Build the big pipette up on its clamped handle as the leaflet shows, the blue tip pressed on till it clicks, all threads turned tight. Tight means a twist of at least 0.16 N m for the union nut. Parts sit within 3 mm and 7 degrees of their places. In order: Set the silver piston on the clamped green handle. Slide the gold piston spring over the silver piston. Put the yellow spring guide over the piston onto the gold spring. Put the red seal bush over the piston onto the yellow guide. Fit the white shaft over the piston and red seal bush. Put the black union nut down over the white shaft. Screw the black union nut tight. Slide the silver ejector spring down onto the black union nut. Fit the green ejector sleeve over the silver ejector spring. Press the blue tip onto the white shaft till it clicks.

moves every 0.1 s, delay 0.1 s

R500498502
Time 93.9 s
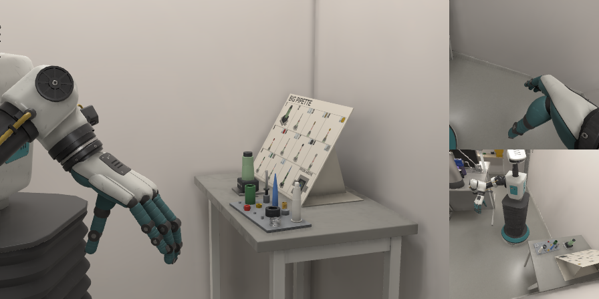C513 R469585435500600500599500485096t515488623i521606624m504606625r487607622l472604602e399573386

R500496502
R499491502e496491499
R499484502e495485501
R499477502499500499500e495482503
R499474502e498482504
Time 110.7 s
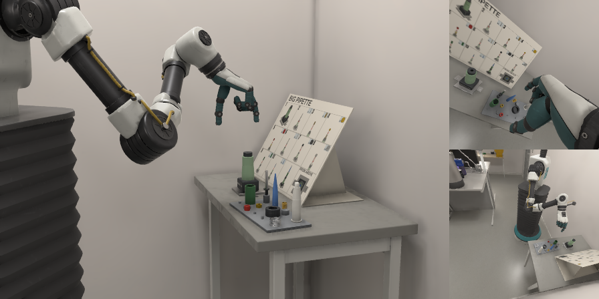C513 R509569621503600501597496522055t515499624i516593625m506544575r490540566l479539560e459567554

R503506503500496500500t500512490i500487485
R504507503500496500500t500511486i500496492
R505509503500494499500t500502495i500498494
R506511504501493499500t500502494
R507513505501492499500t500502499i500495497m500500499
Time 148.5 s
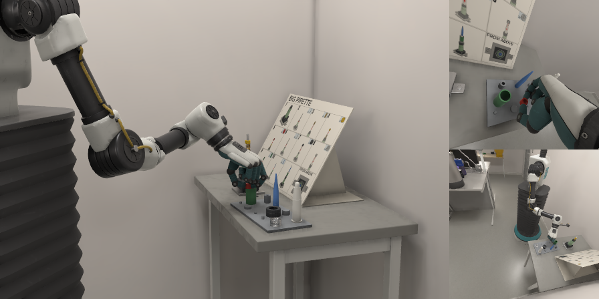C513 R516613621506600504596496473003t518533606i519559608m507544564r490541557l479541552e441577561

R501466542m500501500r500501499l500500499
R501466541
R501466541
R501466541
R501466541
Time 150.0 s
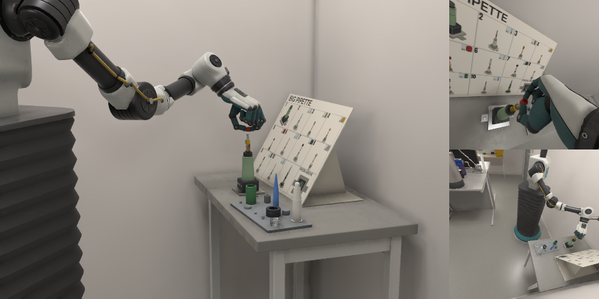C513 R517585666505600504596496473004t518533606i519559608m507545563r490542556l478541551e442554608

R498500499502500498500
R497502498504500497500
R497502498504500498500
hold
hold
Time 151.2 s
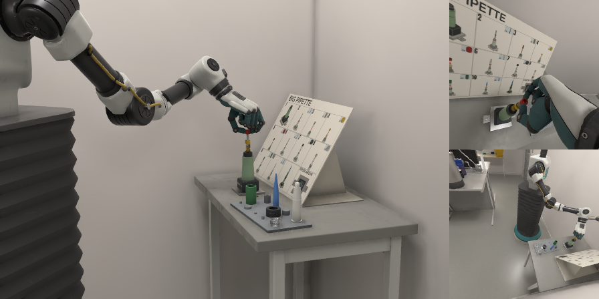C513 R517587666508599508596495473004t518533606i519559608m507545563r490542556l478541551e441557605

R499500500
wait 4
R498498499
hold
R498497499
hold
R499498499
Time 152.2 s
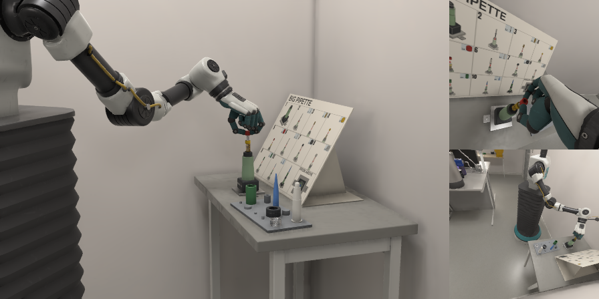C513 R517587666508599508596495473004t518533606i519559608m507545563r490542556l478541551e441557605

hold
R499501499
R499505499
R498507499t501504498i501493496r500501500
R498506500
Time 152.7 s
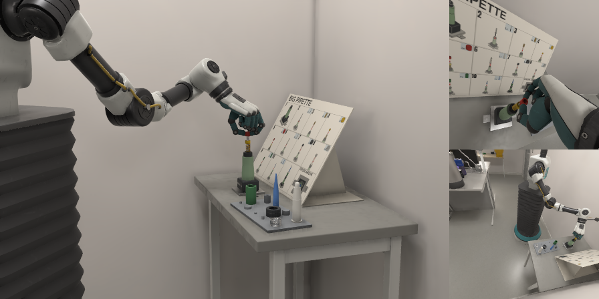C513 R517589666508599508596495473004t518533606i519559608m507545563r490542556l478541551e441557605

R498504500
hold
hold
hold
Rt500504499i501495499
Rt501498507i499504510m500499502
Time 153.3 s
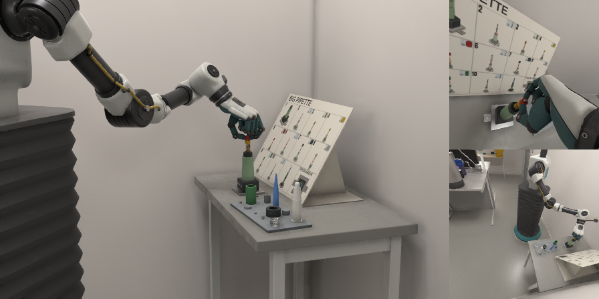C513 R517591666508599508596495473004t518533606i518559608m507545563r490543556l478541551e441558605

Rt500481517i496525518m500499505r500499502l500500501
Rt498466518i496539515m499500507r500498506l501498502
Rt497461510i499536506m499500506r500498508l501499504
Rt498474501m500500506l501498507
Rt498486498i501510498m500499505r500499505
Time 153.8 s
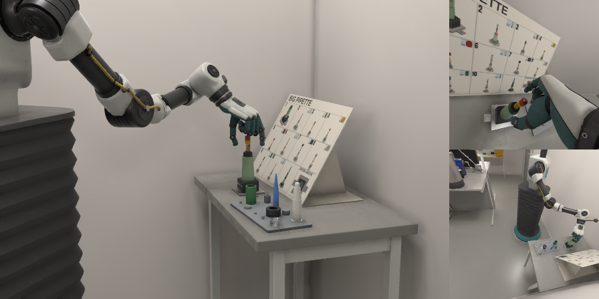C513 R517591666508599508596495473053t517502626i514596626m506545569r490541561l479540553e441558605

R499498499r500500502
Rt499497499l500500502
hold
R500498496t500511501i500488501
R503499488500501500500t500516501
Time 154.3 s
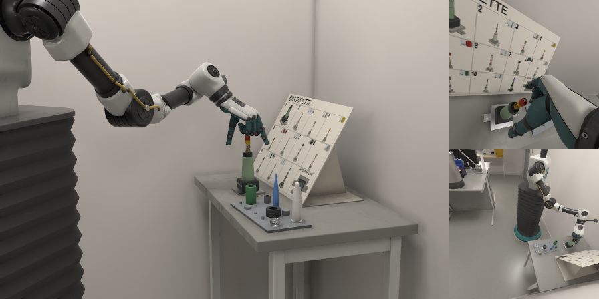C513 R517591665508599508596494473068t515490624i515602625m506544574r490541566l479539559e441558604

R506500477500502500500t500515501i500487500
R510501468501502500500t500512500i500489500
R512502461501503500500t500503500i500499500
R514502457501503500500t500507500i500494500m500500499l500500499
R514502455501504500500m501500500l501500500
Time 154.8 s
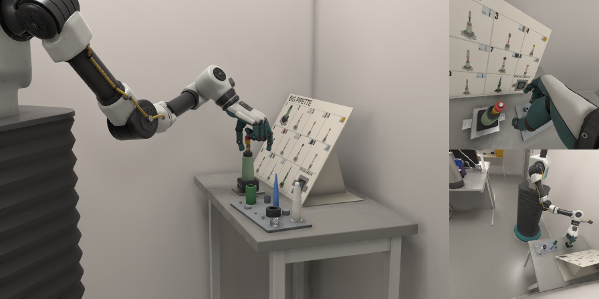C513 R523593648508599509595495469043t515507624i515587626m506544574r490541566l479539559e446565591

R514502454501504499500m501500500
R514502454501504499500t500504500i500495500m500500501r500500501l500500501
R515502455502503500500i500495500
R515502454501503500500t500508500i500495500m499500500
R515502454501504500500t500503500i500495500
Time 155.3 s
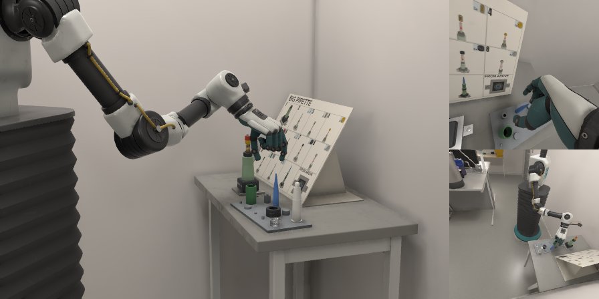C513 R532595624510599511593495462032t515515624i515578625m506544575r490541566l479539560e454569567

R515502454501504500500t500503500i500495500
R515502454501504500500t500503500i500495500
R514503454501504500500t500504500
R514502455501503499500t500504500
R513501459501503499500t500504499i500496499r500500499l500500499
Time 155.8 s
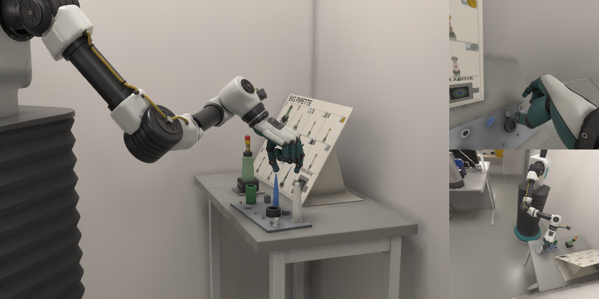C513 R541597599511599513590496456023t515520624i516573625m506543574r490541566l479539560e465561539

R510501468501503500500t500500499i499500500
R506500480t500504499i500496499m500500499
R502499491t500507499i500493499m500500497r500500497l501501498
Rt501510499i501489498l501501497
Rt500497501i500503501m500500501r500500501l500500501
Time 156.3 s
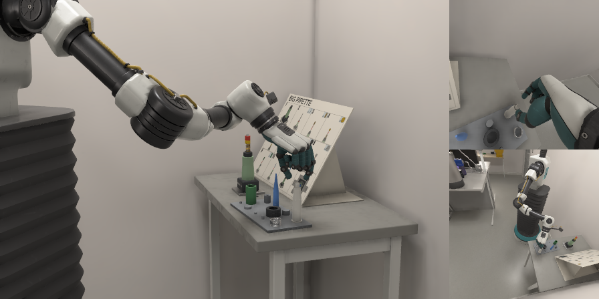C513 R544598590511598513589496454012t515528623i516565624m506543572r490541564l479540557e469552528

Ri499506501l500500502
Rl500500502
Rl500500501
R500499501
hold
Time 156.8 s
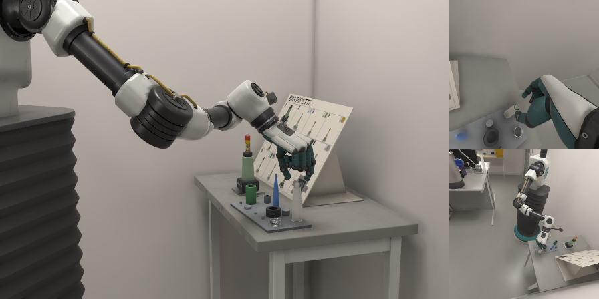C513 R544598590511599513589496454021t515522624i515571625m506543574r490541566l479539560e469553528

hold
hold
R499506501
R498515501501500500500
R498519501
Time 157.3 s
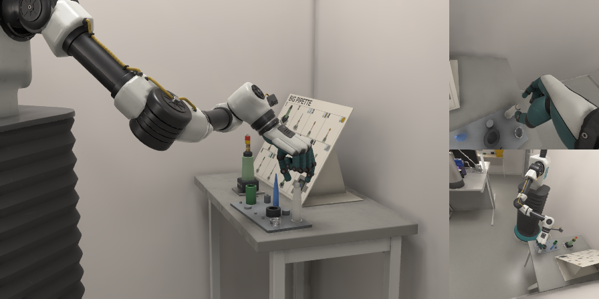C513 R544602590511598514589497454021t515522624i515571625m506543574r490541566l478539560e467555530

R499518501t500505500i500496500
R499513501
R498508500t500502500i500499500
R499503500t500506499i500495499m500500499r500500499l501500499
Rt500499500i500501500m500500501r500499500l501500500
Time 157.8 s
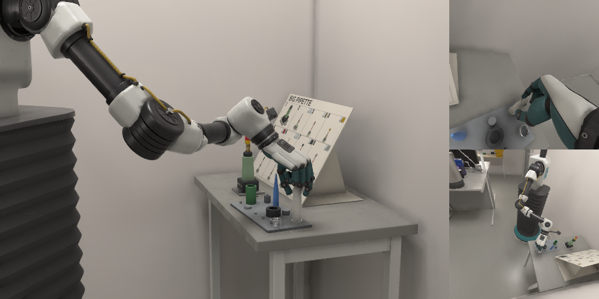C513 R544609590511598514589497454015t515526624i515568625m506543574r490541566l479539560e464559532

Rt500504499i500496499m500501500l500500499
Rt500503501i500498501m500500501r500500501l500500501
Rt500503500
Rt500503501i500497501
Rt500505500i500494500
Ri501493500
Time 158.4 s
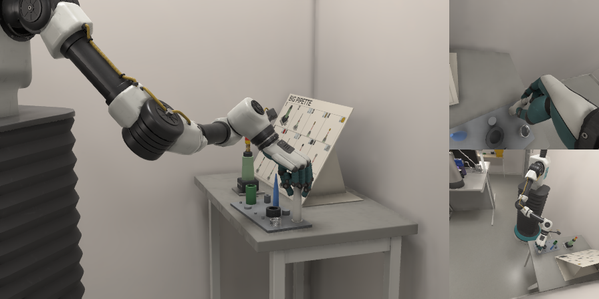C513 R544609590511598514589497454009t515530624i515565626m506543574r490540567l479539560e464559532

Rt500501499i500497499
Rt500505498i501494498m500500499r500500499l500500499
Rt501510497i501491497m500500497r500500497l500500497
Rt501514496i501489496
Rm500500497r500500497l501500497
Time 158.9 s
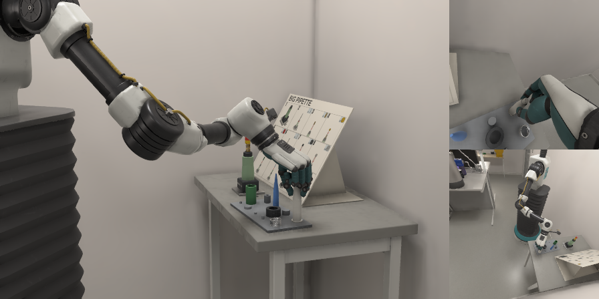C513 R544609590511598514589497454006t515532624i516561626m506543572r490540565l479539558e464559532

Rm500500497r500500497l501501497
Ri502489497m500500497
Rm500500497r500500497l500500498
R499496501m500500497r500500497l500500498
R499489501
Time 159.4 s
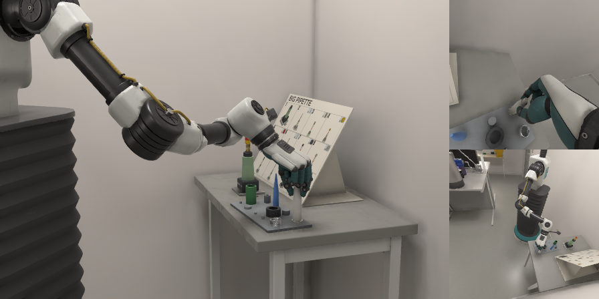C513 R544609590511598514589497454005t515533624i516562626m506544568r491540561l479540555e464559532

R499478501t501512497m500500497r500501497l500501498
R497467505
R495459512m500500497l500501498
R491460525m500501498r499501499
R487467536
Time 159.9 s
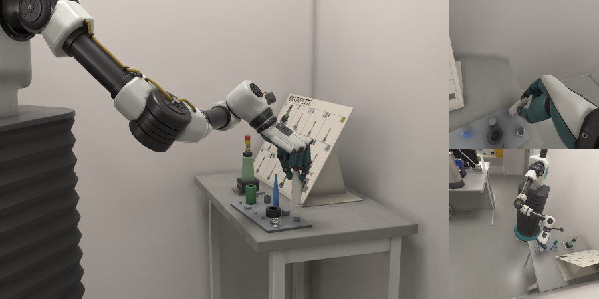C513 R543594594511598514589496454005t515533624i516562626m506544564r491541557l479541552e469555533

R484473545
R483477547t502511496m500501499r500501499
R483478548
R483479547
R483478547
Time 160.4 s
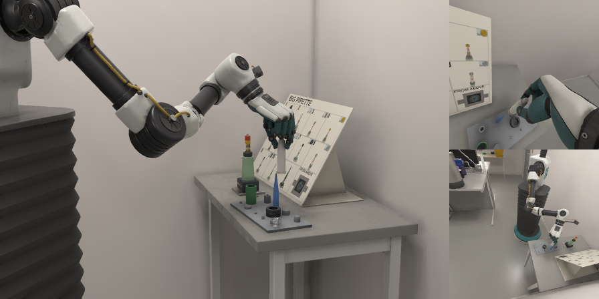C513 R535581617511598514589497454006t515533624i516562626m506545563r490542556l478541551e461565565

R482478547
R482478546
R483478546
R483478546
R483478546501500499500
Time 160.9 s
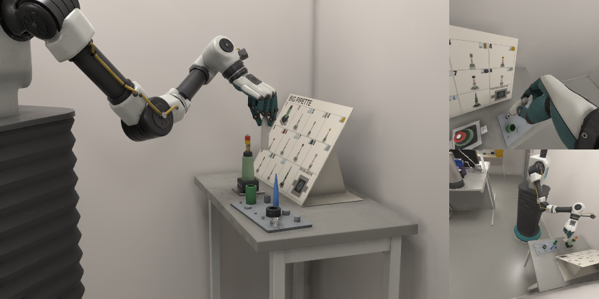C513 R526570642511598514589497454006t515533624i516562626m506545562r490542556l478541551e451559595

R482478546
R483480545
R486490536
R489499526
R494502512
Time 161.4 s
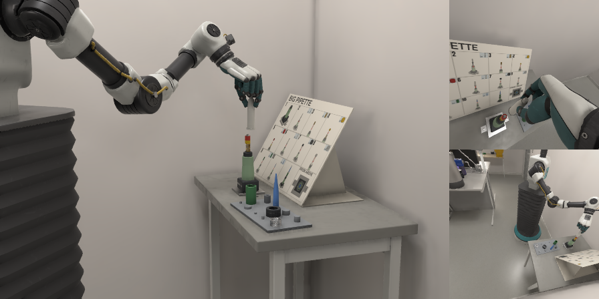C513 R518563665511598514588496453006t516533624i516562626m506545562r490542556l478541551e444548612

R498499503
hold
hold
hold
hold
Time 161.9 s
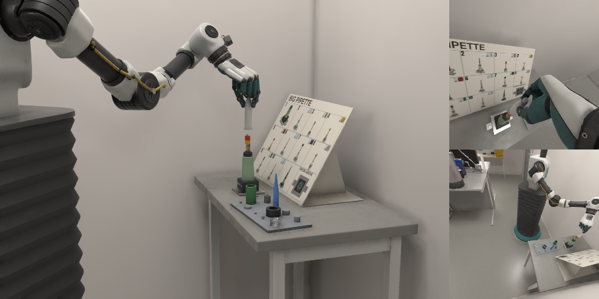C513 R517563667511598515588497454006t516533624i516562626m506545562r490542556l478541551e444548612

R498498499
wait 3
R498502499498500499500
R497506499
R497508499498500499500
R498506499
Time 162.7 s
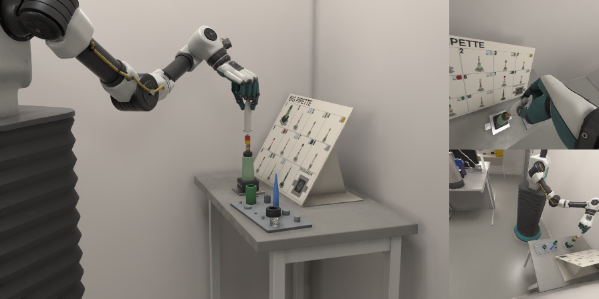C513 R517566666513598512588494454006t516533624i516562626m506545562r490542556l478541551e443549612

hold
hold
hold
R499499500
R499500501
hold
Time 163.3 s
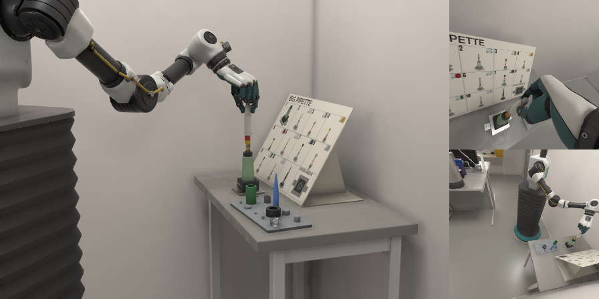C513 R517568666513599512588494454006t516533624i516562626m506545562r490542556l478541551e443549612

hold
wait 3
R499499499
R499500499
R499501499
R498501500
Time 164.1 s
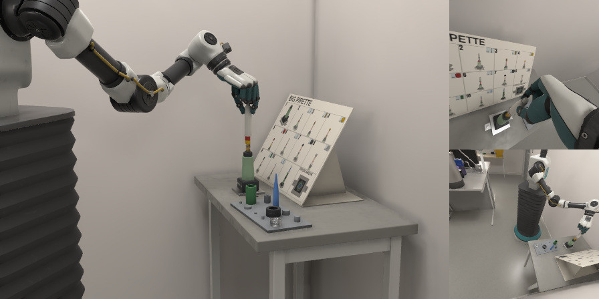C513 R517568667513598512588494454006t516533624i516562626m506545562r490542556l478541551e443550612

hold
hold
hold
R499496499
R499492499
R499491499
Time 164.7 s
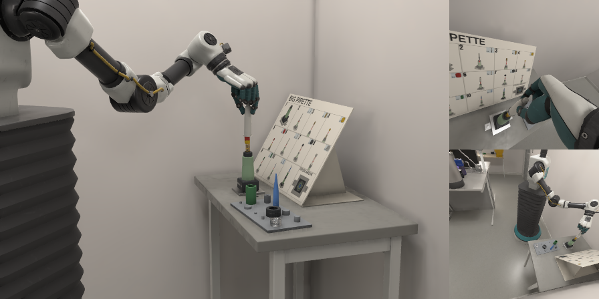C513 R517568667513598512588494454006t516533624i516562626m506545562r490542556l478541551e442549612

R498492500
R498496500
R498499500
R499500499
hold
